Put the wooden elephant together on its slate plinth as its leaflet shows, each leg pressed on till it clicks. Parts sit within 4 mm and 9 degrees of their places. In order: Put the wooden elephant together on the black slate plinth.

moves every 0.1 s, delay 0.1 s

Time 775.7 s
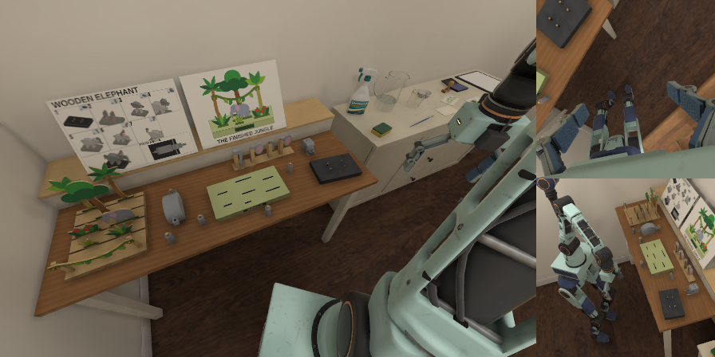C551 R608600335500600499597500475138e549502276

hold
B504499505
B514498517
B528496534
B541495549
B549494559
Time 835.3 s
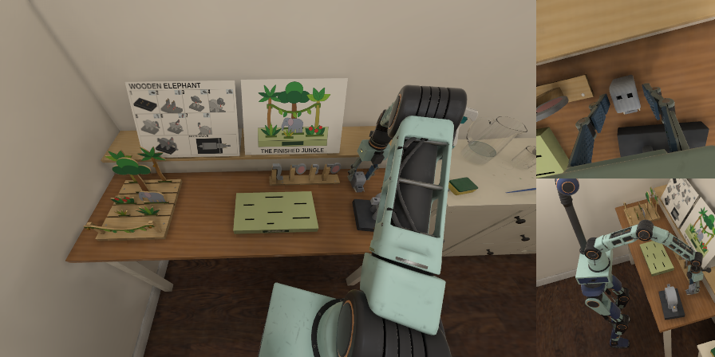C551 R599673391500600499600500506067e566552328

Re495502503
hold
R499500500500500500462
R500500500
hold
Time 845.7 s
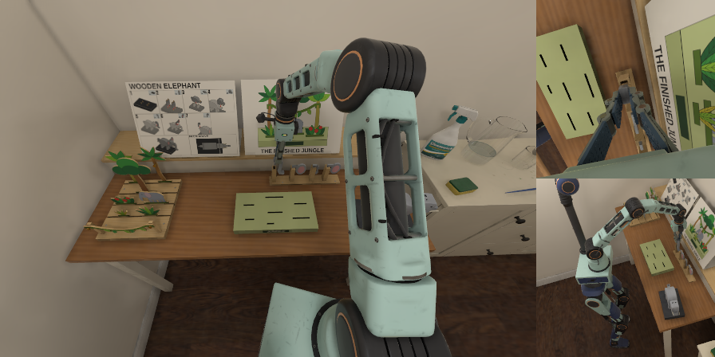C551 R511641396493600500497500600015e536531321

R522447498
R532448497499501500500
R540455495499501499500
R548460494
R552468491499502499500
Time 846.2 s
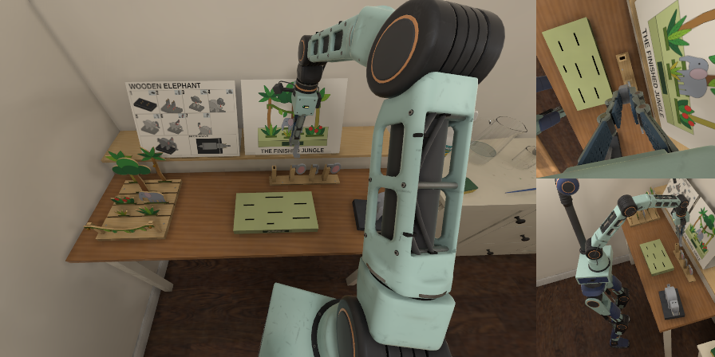C551 R526617394494600500499500600015e541522312

R556473490
R557479488500501499500
R558482487500501499500
R558485485500502499500
R558488483499502499500
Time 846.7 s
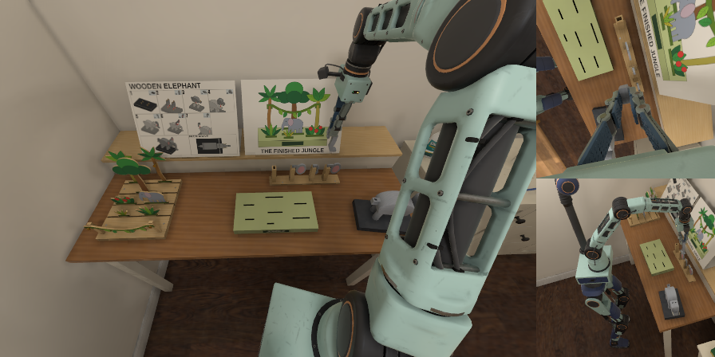C551 R560603387495600500502500600015e554514301

R559491481499502498500
R559492481
R558494479500501499500
R559497477500501499500
R558500476500502499500
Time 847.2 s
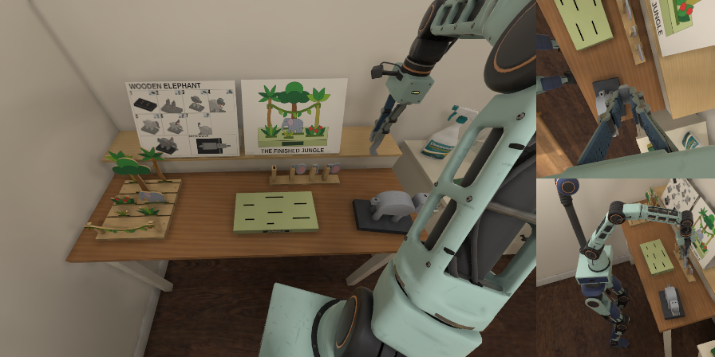C551 R592600375496600500504500600015e563513295

R557502475500502498500
R556505473
R555508473500501499500
R554513472499502499500
R551518471499502499500
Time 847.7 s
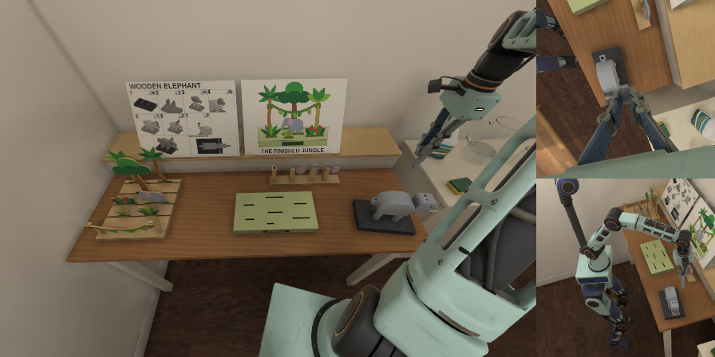C551 R622603360498600500507501600015e574515290

R547526471500502498500e517508497
R543533473
R535542477500501499500
R529549480500501499500
R519552486
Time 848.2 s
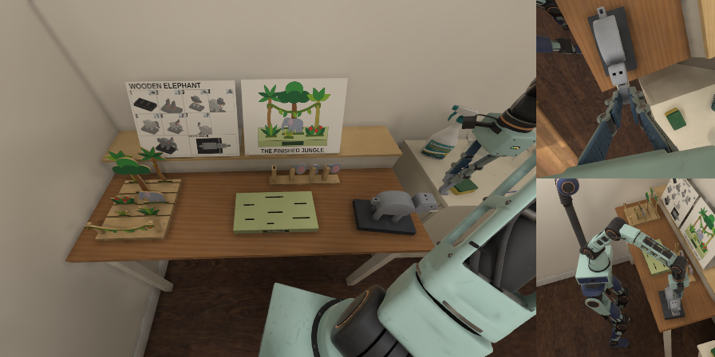C551 R643623346498600499510501600015e585522290

R511550491500501498500
R505538497
R501526499
R499513500500500500500
R499504500
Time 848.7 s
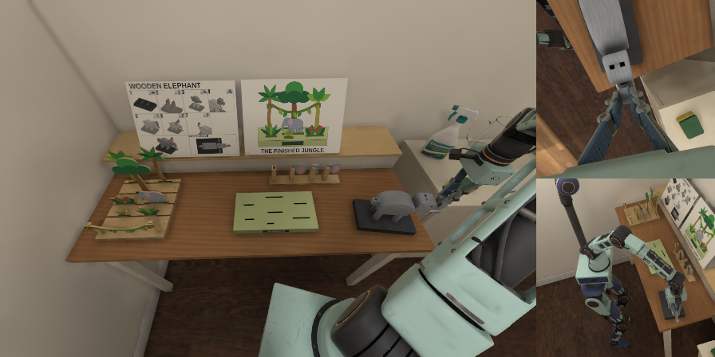C551 R646641344500600499511501599015e590528292

hold
hold
R501501500
R501503500
R501505500
R501505501
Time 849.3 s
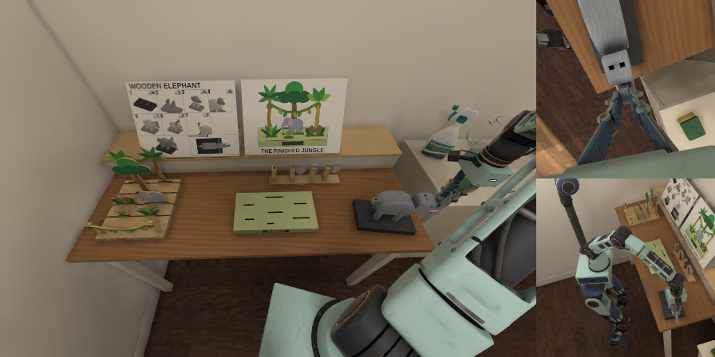C551 R647643344500600499511501599015e591528292

R501505500
R500506500
R499506500
R499505500
R500505500
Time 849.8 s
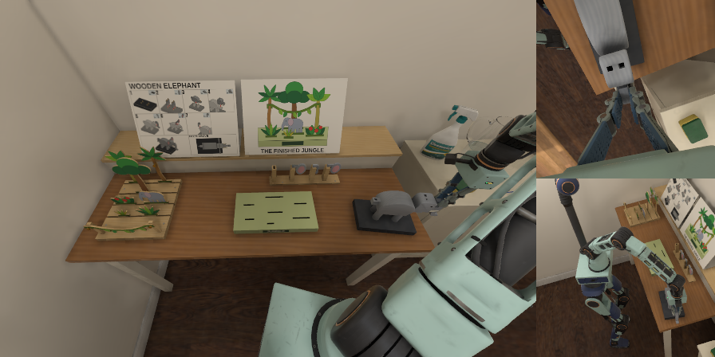C551 R647646344500600499511501599015e592530293

R500505500
R500504500
R500502500
hold
hold
R500500500500500500517
